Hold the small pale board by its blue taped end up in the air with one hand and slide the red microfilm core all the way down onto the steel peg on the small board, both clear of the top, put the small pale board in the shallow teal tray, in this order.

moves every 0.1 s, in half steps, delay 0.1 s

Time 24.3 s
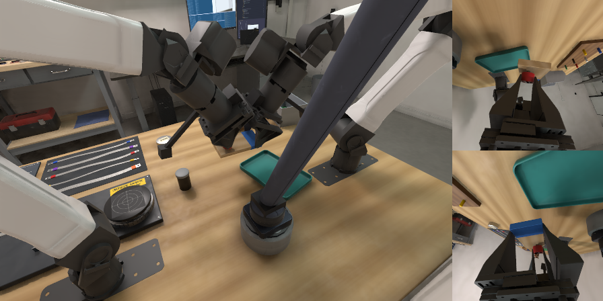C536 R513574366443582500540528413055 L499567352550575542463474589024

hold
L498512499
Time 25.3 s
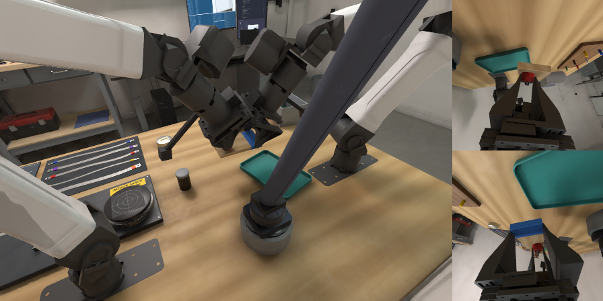C536 R513574366443582500540528413055 L499568352551575542463475590024

hold
L499512498
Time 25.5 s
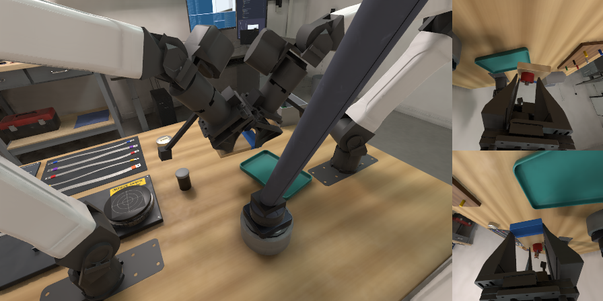C536 R513574365443582500540528413055 L499568352551575542463475590038

L499508498
L496488493499500502500
L487464488498496501507
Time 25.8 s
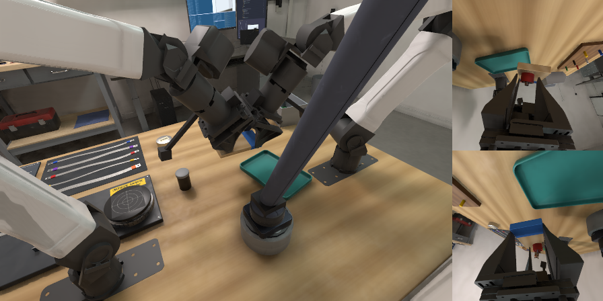C536 R513574365443582500540528413055 L499568352550576541463476590038

L467452492495486496500
R490494497498502506500 L449452504493474488517
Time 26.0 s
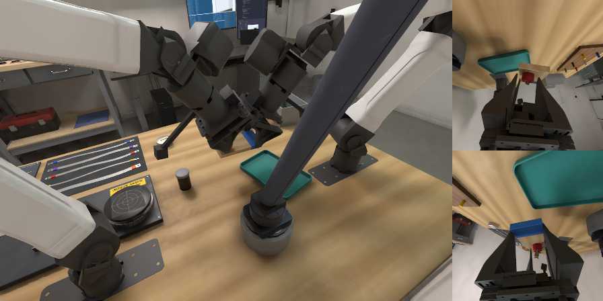C536 R513574366443582500540528413055 L496565350548578541460478589038

R497498497496512499500 L422472519490460485500
R505504497490524491500 L402490528486452485521
